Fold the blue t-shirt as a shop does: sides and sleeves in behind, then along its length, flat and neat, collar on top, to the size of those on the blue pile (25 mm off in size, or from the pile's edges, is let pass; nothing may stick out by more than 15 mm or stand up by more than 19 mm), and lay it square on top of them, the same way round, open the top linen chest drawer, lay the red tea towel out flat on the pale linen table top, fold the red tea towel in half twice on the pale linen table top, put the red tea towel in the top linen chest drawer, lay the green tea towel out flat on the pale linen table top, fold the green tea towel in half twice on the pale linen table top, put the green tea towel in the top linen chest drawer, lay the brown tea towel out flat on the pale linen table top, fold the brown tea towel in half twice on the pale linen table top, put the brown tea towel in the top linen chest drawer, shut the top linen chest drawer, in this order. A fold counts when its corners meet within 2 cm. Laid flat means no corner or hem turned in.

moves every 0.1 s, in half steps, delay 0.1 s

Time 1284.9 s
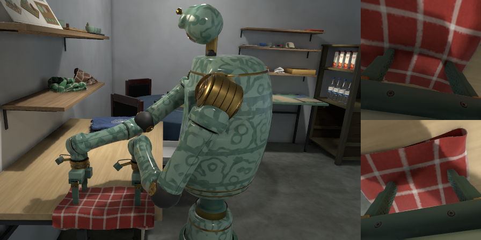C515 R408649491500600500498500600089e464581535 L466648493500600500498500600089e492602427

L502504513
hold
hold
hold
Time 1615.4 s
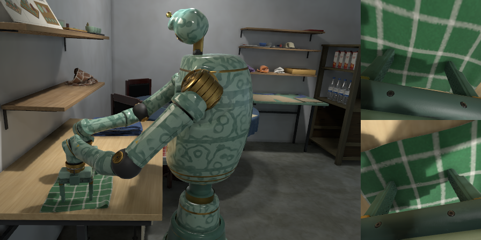C515 R396649539501600500597499522090e454581580 L409649484500600500598500522089e464587438

R489504506500482503500 L529504513500482500500
R489504506500480503500 L530504515500480500500
R489504506500478503500 L530504518500478500500
R489504506500478503500 L529504519500478500500
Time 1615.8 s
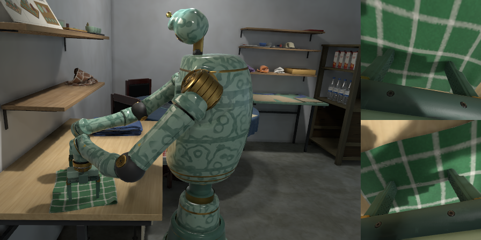C515 R394649540501600500593499536090e453580579 L414649487500600500593500536089e466589437

R487504505500478503500 L530504520499478499500
R487504505500478503500 L532504522499478499500
R487504502499476501500 L533504523500476500500
R489504500499476501500 L532504525500476500500
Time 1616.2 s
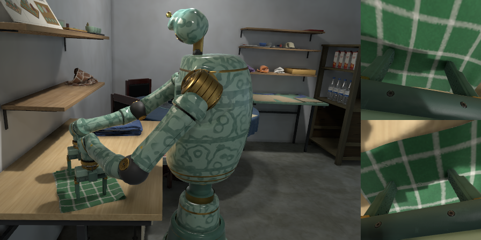C515 R392649541501600500586499550090e451578578 L421649491500600500586500551089e469592438

R489504500500476503500 L532506525500476500500
R489504500500474503500 L532506527500476500500
R490504499500474503500 L533506529500476500500
R491504497500474503500 L532506530500476500500
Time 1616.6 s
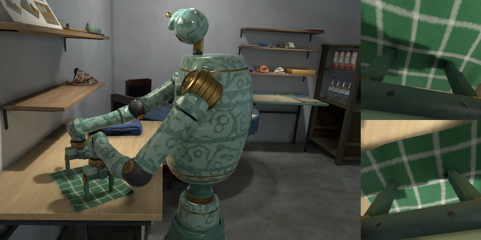C515 R390649540501600500576499565090e450576575 L427649497500600500576500565089e472594440

R493504496499474501500 L532506530499474499500
R491504495499476501500 L531506532499474499500
R491504495497476503500 L529506533500474500500
R493504493499474504500 L528506532500476500500
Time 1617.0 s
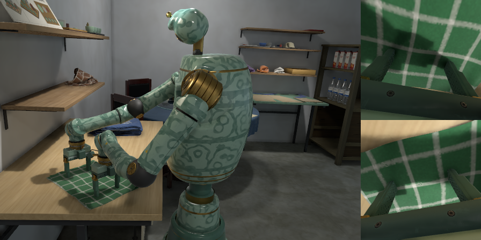C515 R388649539501600500563499577090e449575573 L433649503500600500563500578089e474597445

R496504493500474503500 L528506532500476500500
R496504493499474501500 L526506533500476500500
R497504492499476501500 L525506535500476500500
R497504492499476501500 L525506535499476499500
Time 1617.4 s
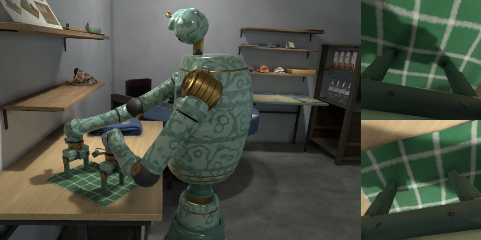C515 R388649538501600501548499588090e449574571 L438648510499600500549500587089e477599450

R498504490499476501500 L524506533499476499500
R498504490499478501500 L521506533500476500500
R500504489499478501500 L519506532500478500500
R501504490499478501500 L519506532500478500500
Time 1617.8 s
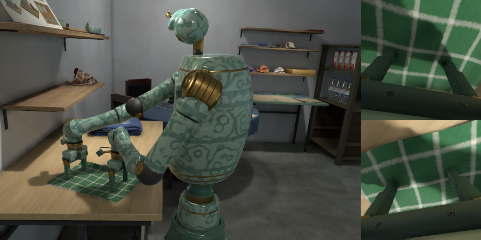C515 R388649536501600501533499594090e448573568 L442648517500600500533500594089e479600456

R503504491499478501500 L516506529500480500500
R503504491499480501500 L516506529500480500500
R504504490497482500500 L515506528500480497500
R504504490497482500500 L513506527500482497500
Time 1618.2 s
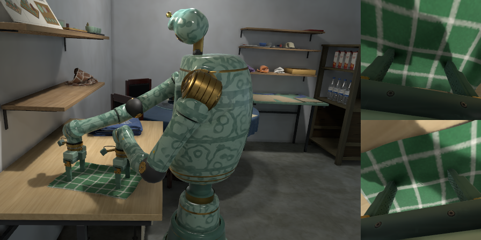C515 R388649534501600501519499598090e448573568 L444648523500600500519500598089e481601461

R505504491499482501500 L513506527500484500500
R505504491499482501500 L512506525500484500500
R504504493497484500500 L511506524500484500500
R504504493497486500500 L509506522500486500500
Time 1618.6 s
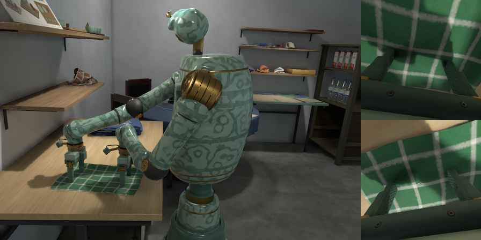C515 R389649532501600501507499600090e449574567 L446648528499600500507500600089e483601466

R504504493499488501500 L509506520501486499500
R504504493499488501500 L508506518500488497500
R503504494497490500500 L507506515499490499500
R503504497497494500500
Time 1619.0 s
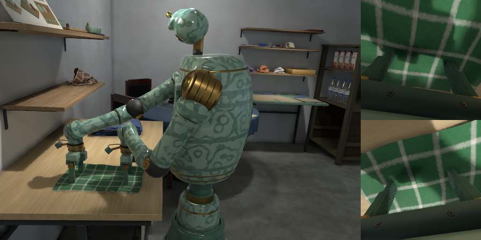C515 R390649531500600501499499600090e449574567 L447648531500600500499500600089e484600470

hold
hold
hold
B493500500
B479500500
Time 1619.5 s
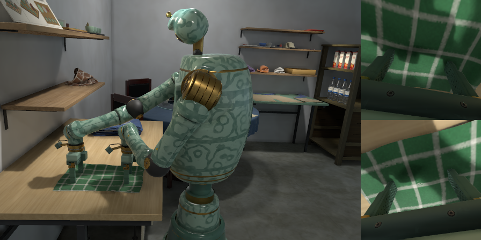C515 R390649531500600501498499600090e450574568 L447648532499600500498500600089e485600470

B464500500
B453500500
B449500500
B452500501
